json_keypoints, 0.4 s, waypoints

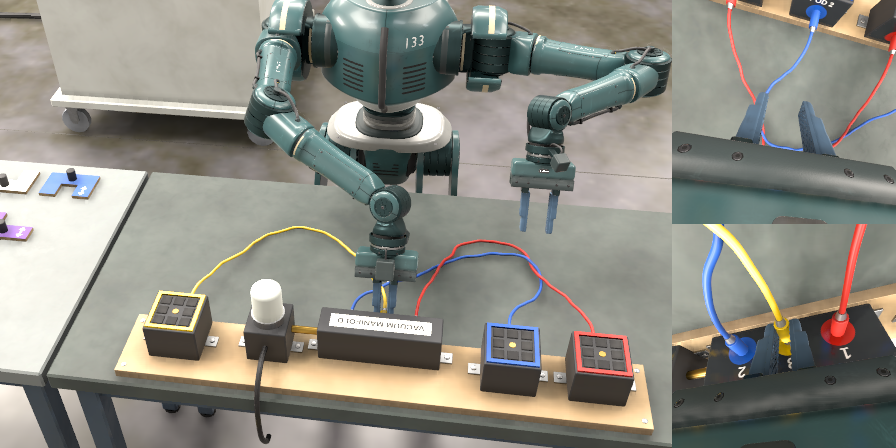R 609 51 57, 46 0 -89, 1 100 1, 14. L 457 319 171, 47 -1 -88, -1 -100 0, 36. Base. Camera 1657 130 1185, -75 -12 -65, -14 99 -2
{"right": {"points": [553.8, 50.4, 164.0, 608.7, 33.9, 57.3, 609.1, 67.7, 57.6]}, "left": {"points": [401.4, 319.3, 277.2, 457.2, 290.7, 171.1, 457.6, 346.5, 171.0]}, "base": [0.0, 0.0, 0.000]}

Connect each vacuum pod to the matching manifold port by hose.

{"right": {"points": [563.1, 49.1, 162.9, 619.3, 39.7, 56.8, 619.6, 59.7, 57.0]}, "left": {"points": [402.0, 319.2, 276.9, 457.7, 290.6, 170.8, 458.0, 346.5, 170.6]}, "base": [0.1, 0.0, 0.000]}
